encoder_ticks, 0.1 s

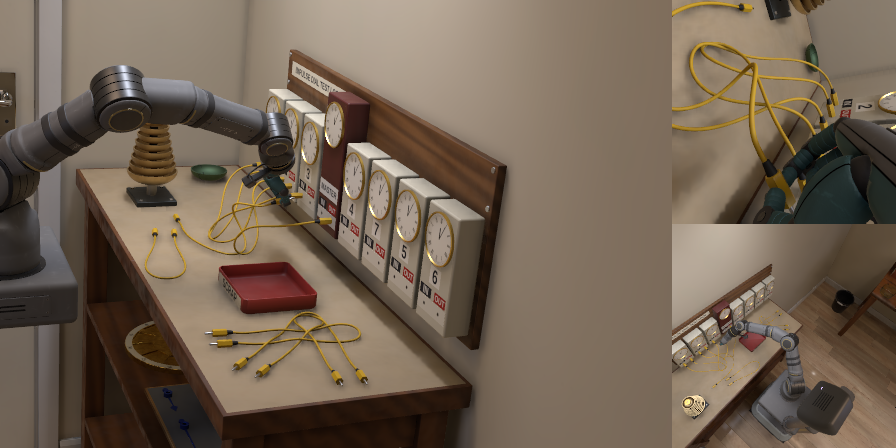R joints 40 48 54 82 4 41 -108, 605 67 110, 47 0 -88, 0 100 0, 0, tips 18 29 89, 16 46 91, 5 38 52. Torso joints 533. Base. Camera -126 -1753 760, 40 86 -33, 92 -39 9
2506,2593,2661,2984,2095,2516,824,0,18,29,89,16,46,91,5,38,52,533,0,0,2048

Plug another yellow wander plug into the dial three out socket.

2469,2629,2640,2928,2080,2526,826,0,19,47,78,21,27,75,5,38,52,533,0,0,2048
